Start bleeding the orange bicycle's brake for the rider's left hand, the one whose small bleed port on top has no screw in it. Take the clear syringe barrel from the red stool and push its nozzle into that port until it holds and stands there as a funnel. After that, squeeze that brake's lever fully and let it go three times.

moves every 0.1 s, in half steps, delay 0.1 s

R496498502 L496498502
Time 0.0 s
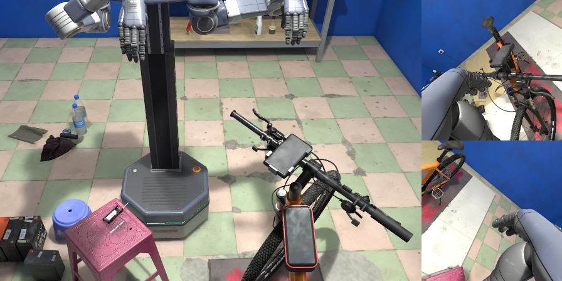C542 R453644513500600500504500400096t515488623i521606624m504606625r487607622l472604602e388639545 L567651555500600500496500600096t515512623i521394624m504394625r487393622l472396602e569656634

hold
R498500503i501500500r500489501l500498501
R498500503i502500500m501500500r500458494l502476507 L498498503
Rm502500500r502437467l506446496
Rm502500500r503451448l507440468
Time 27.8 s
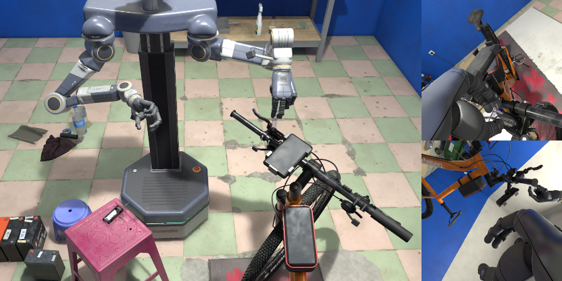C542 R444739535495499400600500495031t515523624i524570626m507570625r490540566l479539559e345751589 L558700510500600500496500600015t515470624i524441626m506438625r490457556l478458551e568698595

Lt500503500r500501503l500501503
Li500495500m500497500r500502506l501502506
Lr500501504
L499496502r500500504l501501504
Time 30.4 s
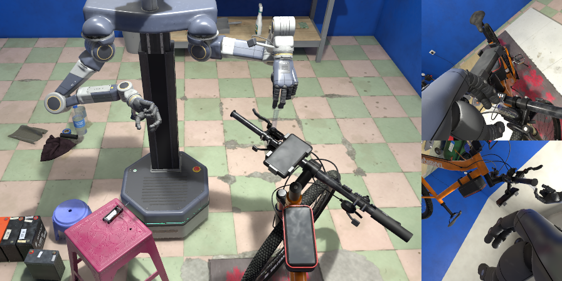C542 R444739535495499400600500495031t515523624i524570626m507570625r490540566l479539559e345750589 L559692515500600501496499600026t514474624i524433626m506433625r490460566l479461560e569693597

L499506502
L499508502
L498510503
L498512503i499499500
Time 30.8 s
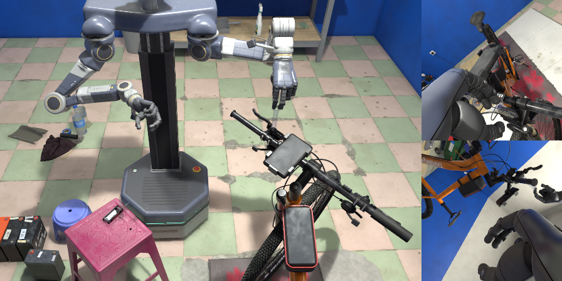C542 R444739535495499400600500495031t515523624i524570626m507570625r490540566l479539559e345750589 L559693515500600500496500600026t514474624i524434625m506433625r490460566l479461560e569694597

L501516503
L502520501m501500501
L501522503i500498501m501499501
L502526504
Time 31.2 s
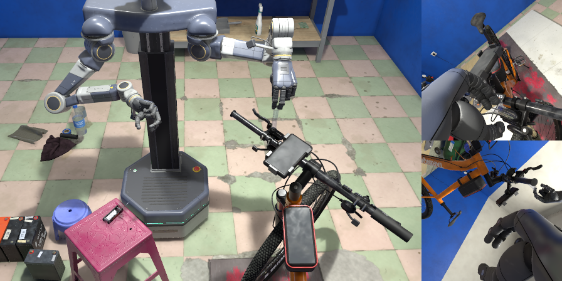C542 R444739535495499400600500495031t515523624i524570626m507570625r490540566l479539559e345750589 L558693515500600498496502600025t514474624i523435624m506434624r490460566l479461560e569695597

L503530502i500496501
L503500499502500501500m501497503
L504500500504500500500i500495502m501496503
hold
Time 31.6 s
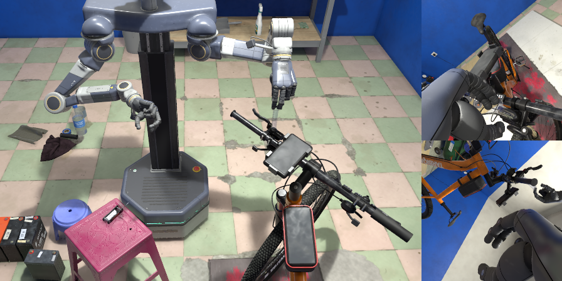C542 R444739535495499400600500495031t515523624i524570626m507570625r490540566l479539559e345750589 L558693514500600498496502600027t514474624i523432625m507433626r490460566l479461560e569695597

Li501500500m500498500
Lm499498500
hold
L500500504503498499500i500501500
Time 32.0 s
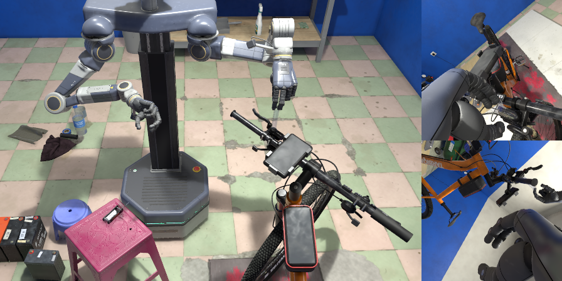C542 R444739535495499400600500495031t515523624i524570626m507570625r490540566l479539559e345751589 L558693514500600499496501600027t514474624i524432625m507432626r490460566l479461560e569695597

L501484505
L502468504503500499500m499500500
L498472503
L496486502m500501500
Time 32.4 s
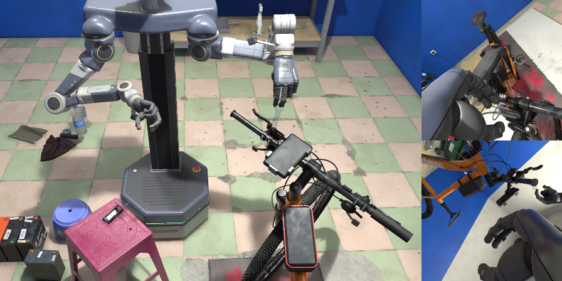C542 R444739535495499400600500495031t515523624i524570626m507570625r490540566l479539559e345751589 L559689515500600500495500600027t514474624i524432625m506431626r490460566l479461560e568692596

L496496502
hold
hold
hold
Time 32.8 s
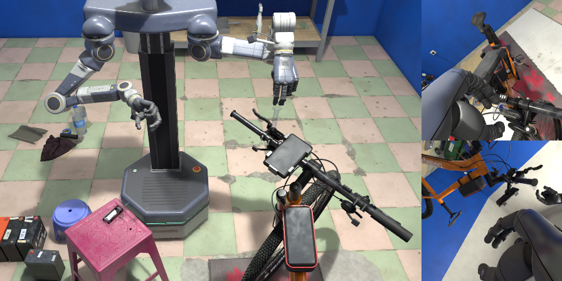C542 R444739535495499400600500495031t515523624i524570626m507570625r490540566l479539559e345751589 L559689515500600501496499600027t514474624i524432625m506432626r490460566l479461560e568691596

hold
hold
hold
hold
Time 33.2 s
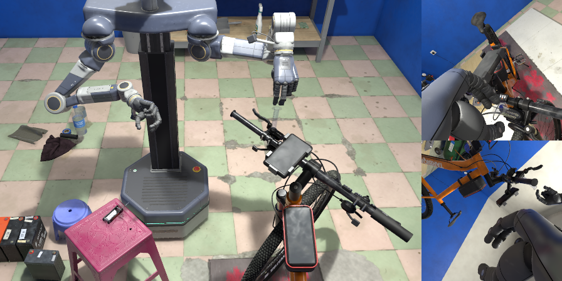C542 R444739535495499400600500495031t515523624i524570626m507570625r490540566l479539559e345750589 L559689515500600500495500600027t514474624i524432625m506432626r490460566l479461560e568691596

hold
hold
hold
hold
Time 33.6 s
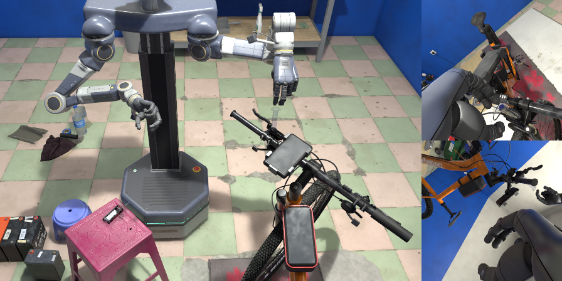C542 R444739535495499400600500495031t515523624i524570626m507570625r490540566l479539559e345750589 L559689515500600500495500600027t514474624i524432625m506432626r490460566l479461560e568691596

hold
hold
hold
hold
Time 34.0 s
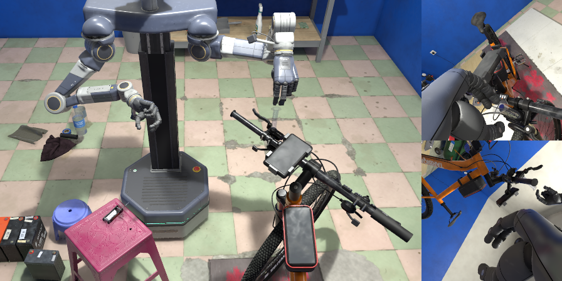C542 R444739535495499400600500495031t515523624i524570626m507570625r490540566l479539559e345750589 L559689515500600500495500600027t514474624i524432625m506432626r490460566l479461560e568691596

hold
hold
hold
hold
